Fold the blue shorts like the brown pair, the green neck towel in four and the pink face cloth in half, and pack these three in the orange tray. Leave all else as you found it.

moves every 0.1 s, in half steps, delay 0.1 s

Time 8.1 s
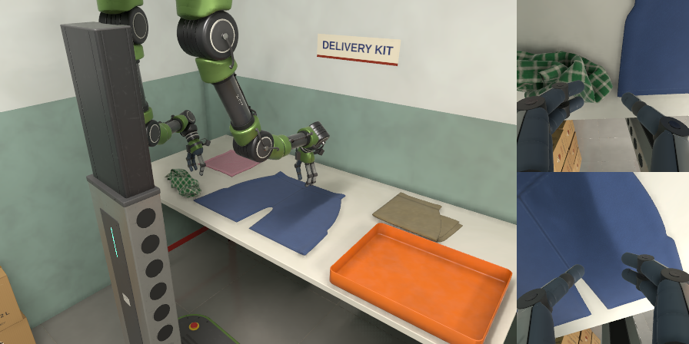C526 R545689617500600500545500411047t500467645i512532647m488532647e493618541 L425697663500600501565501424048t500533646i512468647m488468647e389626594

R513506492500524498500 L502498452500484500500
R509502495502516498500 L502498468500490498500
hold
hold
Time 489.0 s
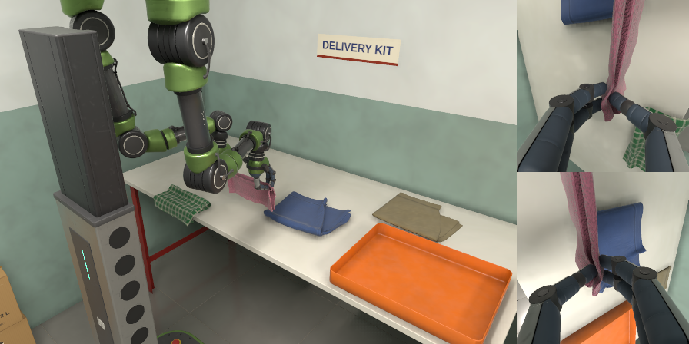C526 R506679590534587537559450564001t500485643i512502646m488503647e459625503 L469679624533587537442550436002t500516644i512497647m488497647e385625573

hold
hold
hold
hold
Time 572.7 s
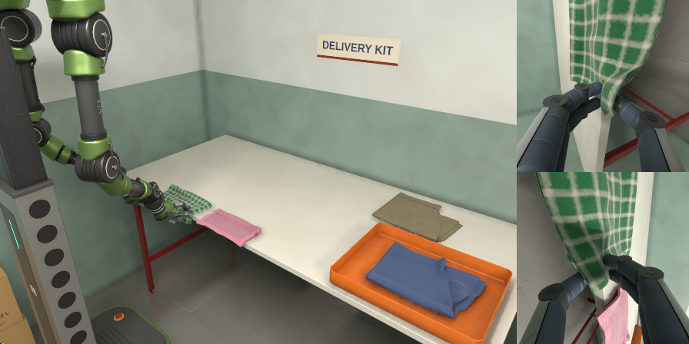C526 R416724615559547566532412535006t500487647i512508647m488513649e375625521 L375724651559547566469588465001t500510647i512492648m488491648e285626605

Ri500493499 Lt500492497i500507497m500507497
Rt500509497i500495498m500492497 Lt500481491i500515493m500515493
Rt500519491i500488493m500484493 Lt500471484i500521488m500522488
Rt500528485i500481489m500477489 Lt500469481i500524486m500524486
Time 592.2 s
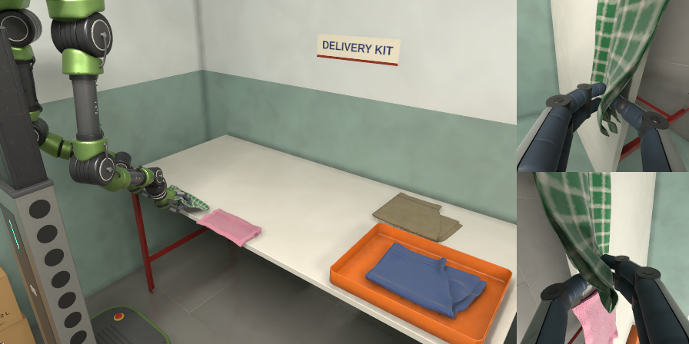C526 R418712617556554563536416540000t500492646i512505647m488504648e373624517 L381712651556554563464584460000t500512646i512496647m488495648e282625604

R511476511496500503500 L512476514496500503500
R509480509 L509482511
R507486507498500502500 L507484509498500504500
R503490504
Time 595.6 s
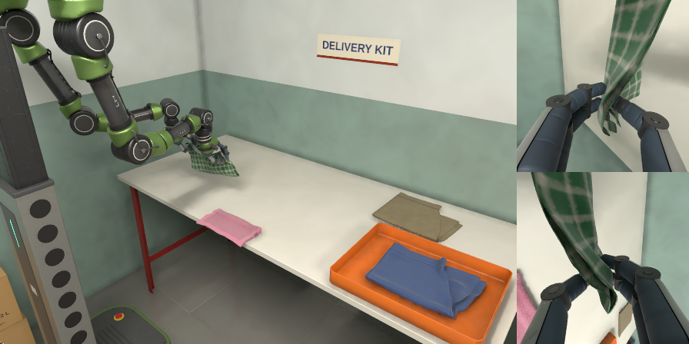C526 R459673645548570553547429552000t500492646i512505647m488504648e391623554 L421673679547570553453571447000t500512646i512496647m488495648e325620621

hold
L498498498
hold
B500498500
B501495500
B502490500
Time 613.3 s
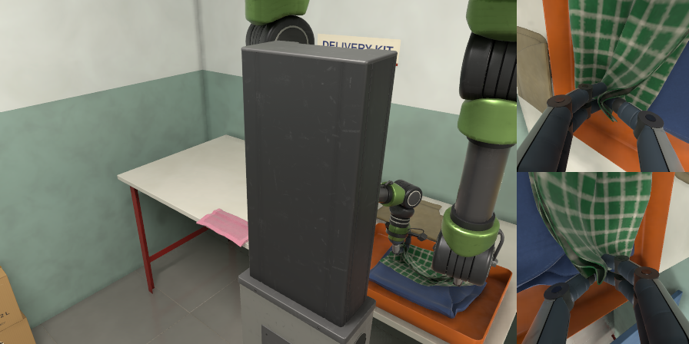C526 R651709486533586538557450565000t500494646i512506648m488504647e597626407 L617708524533586538443550435000t500507646i512496647m488496647e533623482

R488520486495500505500 L495522495495500505500
R488520486495500505500 L491520493495500505500
R487518488496500503500 L487516488496500503500
R489514489 L484512484496500503500
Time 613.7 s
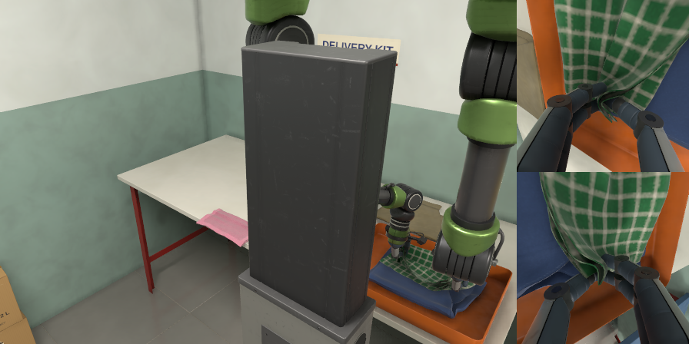C526 R649713484531588535559453566000t500494646i512506648m488504647e598626407 L617712523531588535441547434000t500507646i512496647m488496647e536622483

R491510491498500502500 L480510481
R493506493498500502500 L480506481498500502500
R495504495 L482504484
R496502498498500502500 L486502486
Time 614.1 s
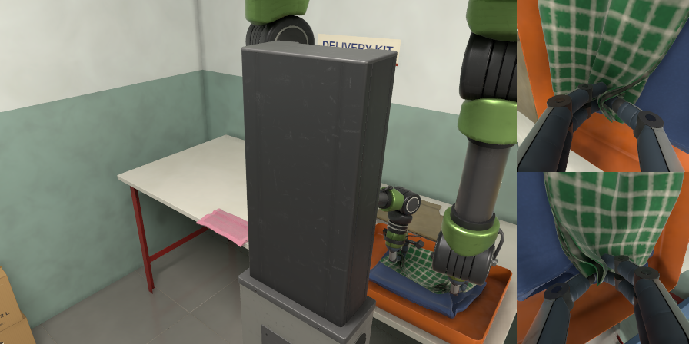C526 R648715482530589534559455567000t500494646i512506648m488505647e598626407 L614714520529589534441545433000t500507646i512496647m488496647e535622483

L489502491
R498500498 L495500493498500500500
hold
L498498498
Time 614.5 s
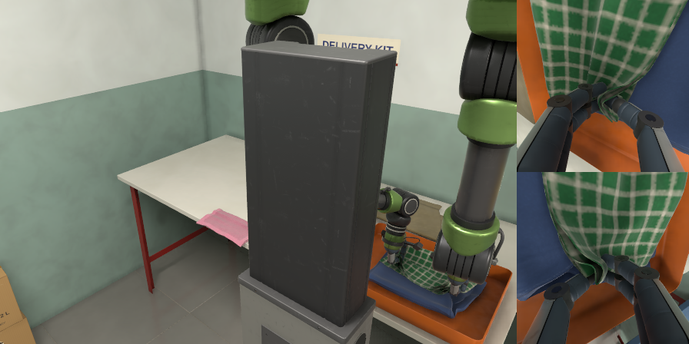C526 R647715482529590533560456567000t500494646i512506648m488505647e598626408 L612714519529590533441544433000t500507646i512496647m488496647e533623482

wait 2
L498498500
Lt500472483m500523487
R498498500t500523486i500480489m500483491 Lt500476486i500517490m500518490
Rt500505494i500496495m500499496 L500498500t500494494i500501496m500502496
R500496500t500487499i500512498m500514500 L500496500t500511499i500487499m500486499
R500496500t500482500i500516499m500515500 Lt500516500i500482500m500483500
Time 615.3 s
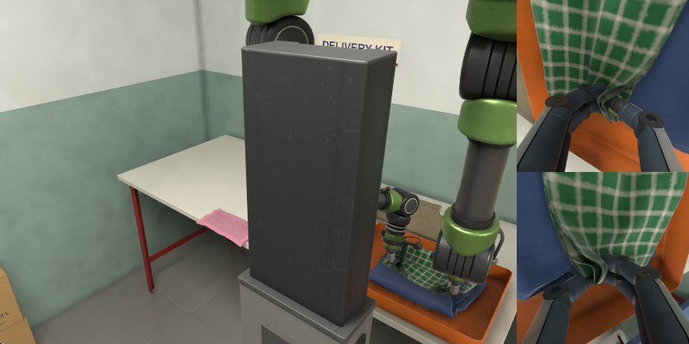C526 R647715482529590533560456567000t500494645i512507647m488505645e598626408 L612714519529590533441544432000t500507645i512495646m488494646e533623482

R500494502t500481501i500518500m500518501 L500494502t500518501i500481501m500481501
Rt500491501i500509501m500509501 Lt500510501i500490501m500491501
R500496502 L500496502t500503500i500497500m500497500
R500496500t500501500 L500496500
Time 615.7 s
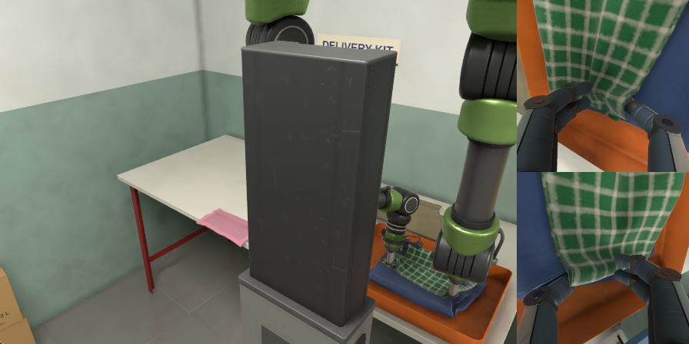C526 R647715482529590533560456567029t500476645i512523647m488522646e598626408 L613714519529590533441544432030t500524645i512477646m488477647e533623482

Ri500499500 Lt500499500i500501500
hold
hold
R496498498 L496498498
R495498493 L493498493
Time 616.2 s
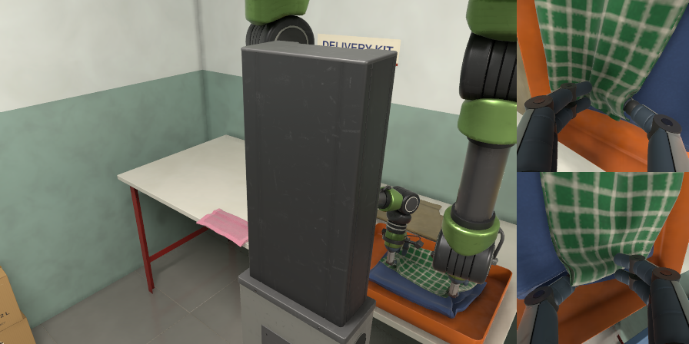C526 R648714483529590533560456567029t500477645i512522647m488522647e598626408 L613713519529590533441544432028t500523645i512478646m488477647e533623482

R489498489 L489498489
R486498486 L486498486
R482496482 L484496482502500500500
R482492482502500498500 L480494479502500498500
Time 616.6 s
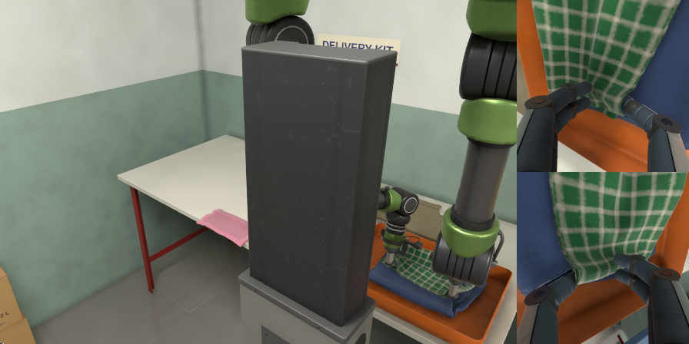C526 R646714481529590533560456567029t500477645i512522647m488522647e597626406 L611713518529590533441544432028t500523645i512478646m488477647e531623481

R480490479502498496500 L480490479504500497500
R482486480504498497500 L480486481504500497500
R484482482505500495500 L484482482505500495500
R486478484507500495500 L484478484505500495500
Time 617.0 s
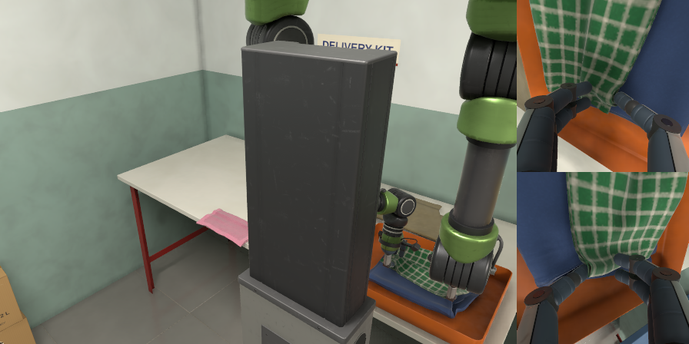C526 R643712478530589534559454567029t500477645i512522647m488522647e594626402 L608711514530589535441546433028t500523645i512478646m488477647e526624478

R488476486507500495500 L488476486507500495500
R487474488507500495500 L487474488507500495500
R489474491507500495500 L491472491507500495500
R491472493507500495500 L491472491505500495500
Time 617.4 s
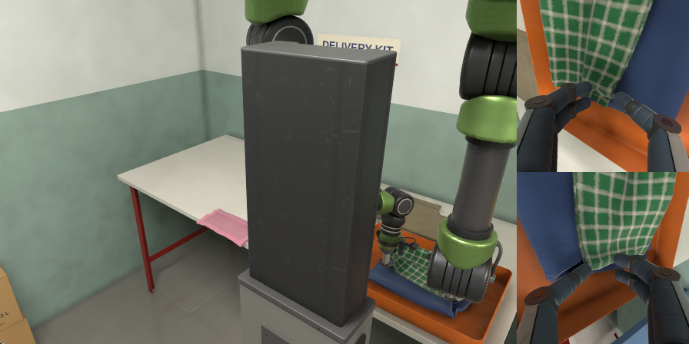C526 R642708475533587538557450565029t500477645i512522647m488522647e590626396 L606707512533586538443550435028t500523645i512478646m488477647e520625476

R495474493505500495500 L495474493505500495500
R497476496505500495500 L495478495504500497500
R497482496 L498482498
R498486498 L498486498502500498500
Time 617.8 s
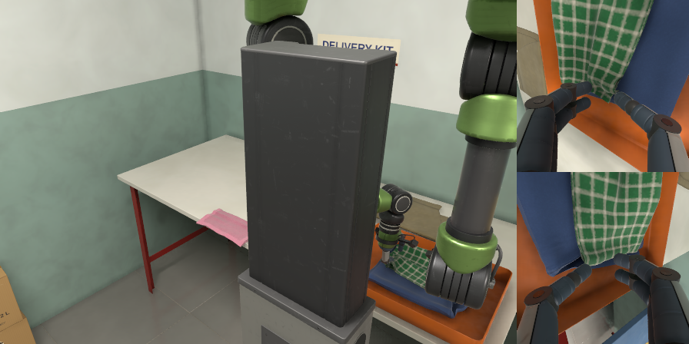C526 R641704475535584540556446563029t500477645i512522647m488522647e588626392 L606703511535584540444554437028t500523645i512478646m488477647e516626474

hold
hold
R498498500
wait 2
R492496501502500498500t500492500i500508500m500508500 L490498501502500498500t500509500i500491500m500492500
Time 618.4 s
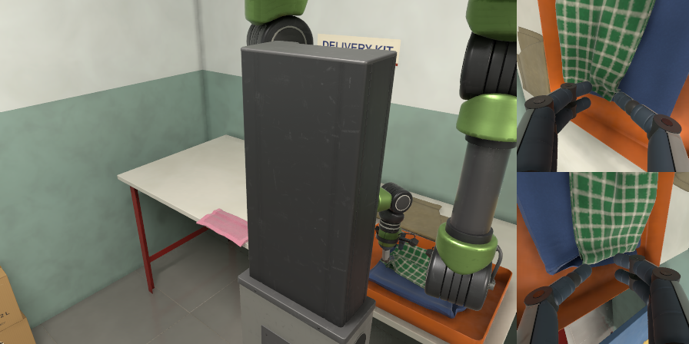C526 R641703475536584541556446563029t500477645i512522647m488522647e588626391 L606702511536584541444554437028t500523645i512478646m488477647e515626474

R486494502504500497500t500491500i500509500 L482494500504500497500
R473492505507500495500m500507500 L470492500507500495500m500493500
R465490506507500493500 L460490501509500493500
R455486508509500491500 L447488501509500491500
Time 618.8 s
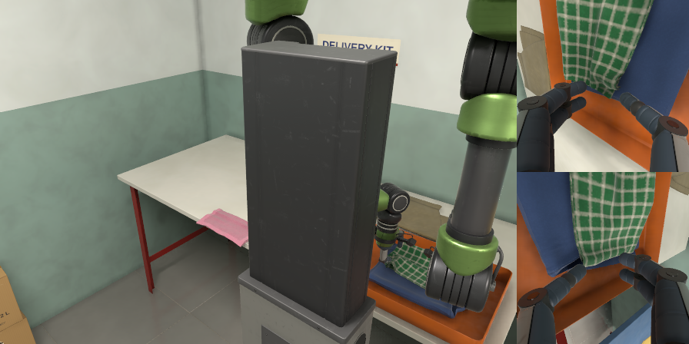C526 R639702475537583542555444562044t500469645i512530647m488529647e587625389 L604701511537583542445556438044t500531645i512470646m488470647e512626473

R450482510511498489500 L439486502511498489500
R444482511513498490500 L435484504512498487500
R446482511513498490500 L435484504514498488500
R448484510513500490500 L441486503513500490500
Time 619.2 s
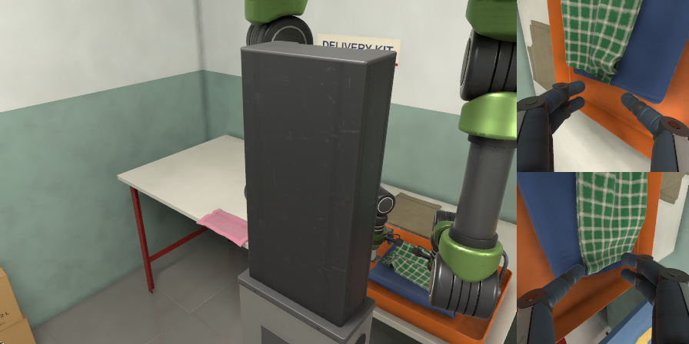C526 R631700477541578547551437559046t500468645i512531647m488530647e586625383 L594699512541578547449563441046t500532645i512469646m488469647e501626469

R456484511511500491500 L447488501511500491500
R465488508509500493500 L460490501509500493500
R475490507507498495500 L470492500507498495500
L482496500
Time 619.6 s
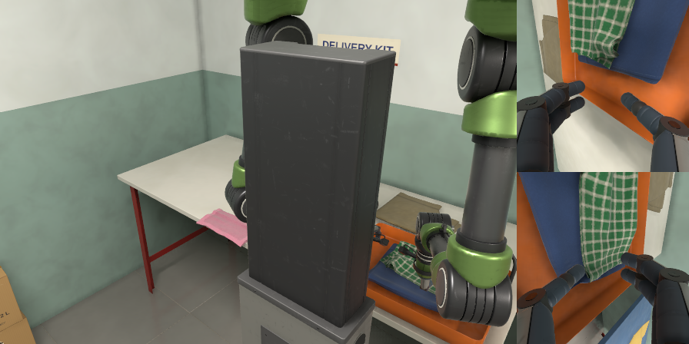C526 R623697479546572552547431554046t500468645i512531647m488531647e588624378 L585697512545572552453569445046t500532645i512469646m488469647e489624465

hold
R498500500
hold
hold
hold
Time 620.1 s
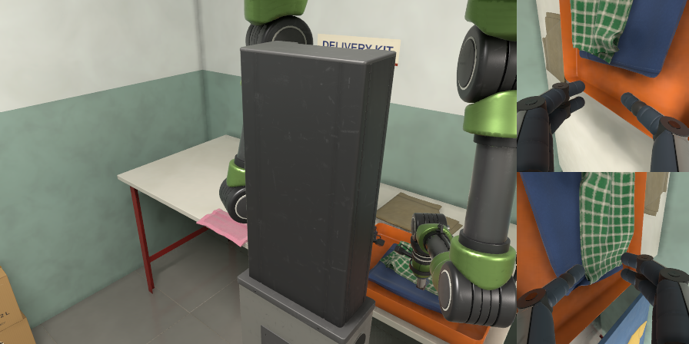C526 R622696480546571554546429554046t500468645i512531647m488531647e588623377 L583697513546571554454571446046t500532645i512469646m488469647e487623464

hold
B499503500
B498509500
B496516500
B494522500
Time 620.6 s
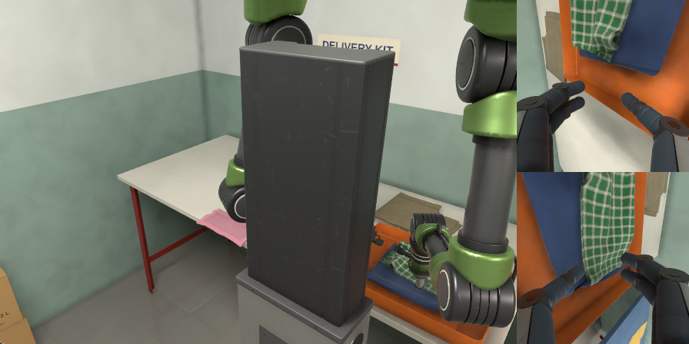C526 R620697480546571554546429554046t500468645i512531647m488531647e587623378 L582696513545571554454571446046t500532645i512469646m488469647e486623465

B492528500
B491535500
L496498501 B490541499
B488546499
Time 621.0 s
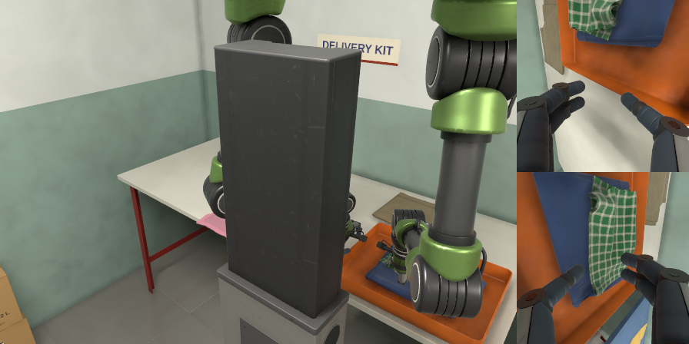C526 R609696486546571554546429554046t500468645i512531647m488531647e577623383 L570696519546571554454571446046t500532645i512469646m488469647e475623470

B487550499
B485555500
B484559500
R496498499 B483563500
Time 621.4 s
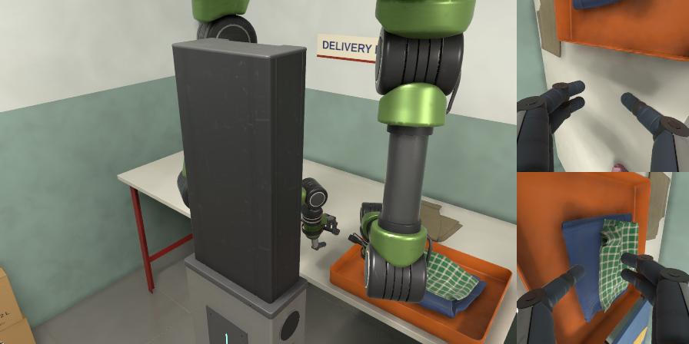C526 R589697496546571554546429554046t500468645i512531647m488531647e558623392 L551696529546571554454571446046t500532645i512469646m488469647e457623479

B483566499
B482569499
B481571499
B481572500
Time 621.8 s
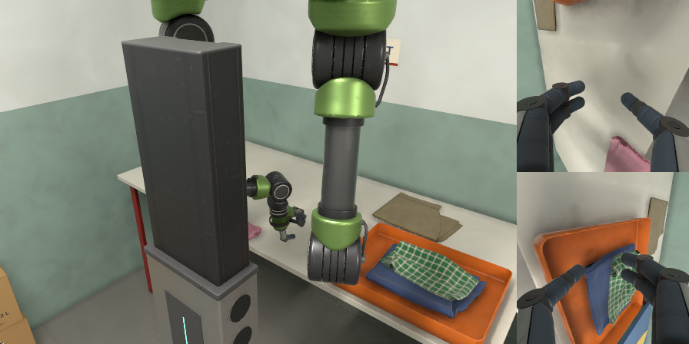C526 R564696508546571554546429553046t500468645i512531647m488531647e533623404 L525696542546571554454571447046t500532645i512469646m488469647e432623492

B481573500
B481574500
B480574499
B481572499
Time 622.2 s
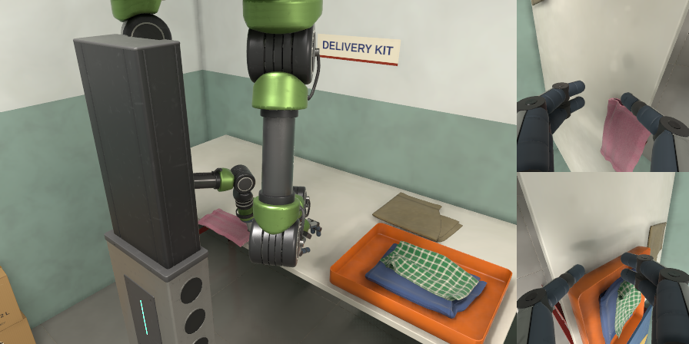C526 R536696522546571553546429553046t500468645i512531647m488531647e505623418 L497696556546571554454571447046t500532645i512469646m488469647e404623506

B481570499
B482568500
B482566500
B484563500
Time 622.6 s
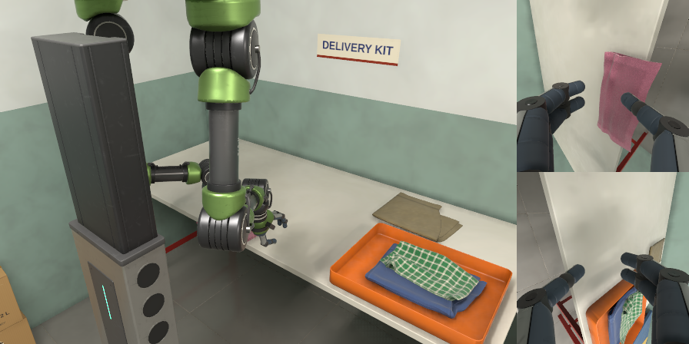C526 R509696535546571553546429553046t500468645i512531647m488531647e478623431 L470696569546571554454571447046t500532645i512469646m488469647e377623519

B485559499
B486555499
L502500498 B487550499
B488545500
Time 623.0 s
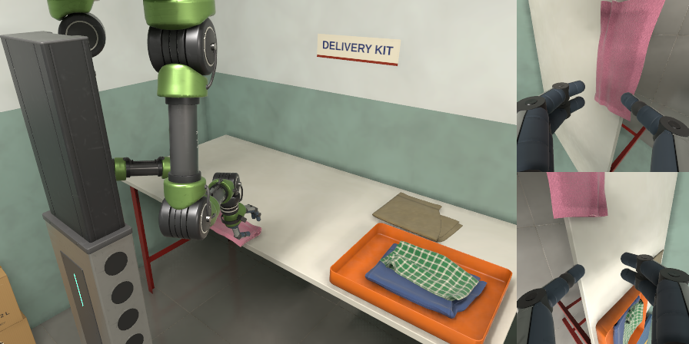C526 R487696547547571553546429553046t500468645i512531647m488531647e455623443 L448696580546571553454571447046t500532645i512469646m488469647e355623531

B489540500
B491534500
B493528500
B494521500
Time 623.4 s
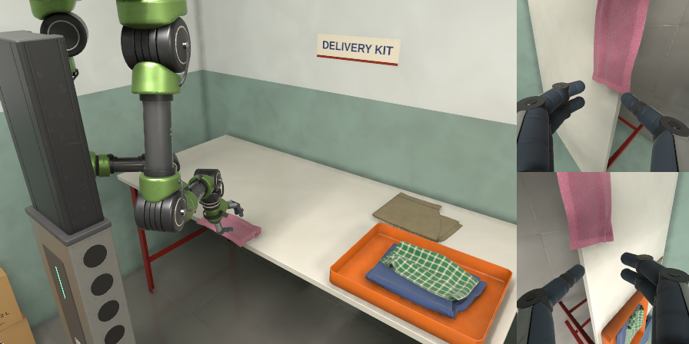C526 R472696554547571553546429553046t500468645i512531647m488531647e440623451 L434696587546571553454571447046t500532645i512469646m488469647e339623539

B496515500
B498508500
hold
hold
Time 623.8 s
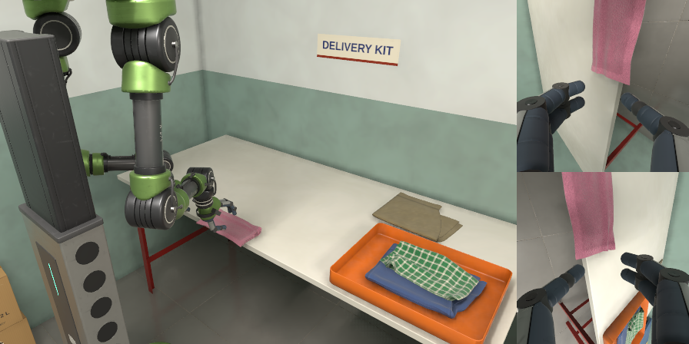C526 R467696556547571553546429553046t500468645i512531647m488531647e433623454 L429696590546571553454571447046t500532645i512469646m488469647e333623542

hold
hold
hold
hold
